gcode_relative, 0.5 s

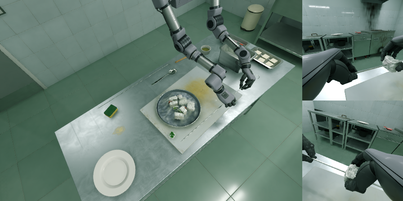R 592 -99 116, -1 39 -92, 100 2 0, 41, tips 15 18 124, 23 74 126, 5 74 125, -13 68 122, -33 69 109. L 590 53 114, 15 -59 -79, -98 -1 -19, 0, tips 15 -39 125, 21 -50 126, 5 -47 124, -12 -41 58, -27 -39 53. Base. Camera 811 -794 1061, -49 25 -83, 59 80 -11

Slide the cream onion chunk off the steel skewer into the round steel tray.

T1 G91 G1 X0.4 Y-31.9 Z33.5 A0.0 B0.0 C0.0 S26.6
T2 G91 G1 X-0.1 Y38.5 Z37.7 A0.1 B-8.4 C-0.2 S0.0
T2 M100 (ring) -0.1 -0.5 -1.0
T2 M100 (little) -0.1 -0.4 -1.0
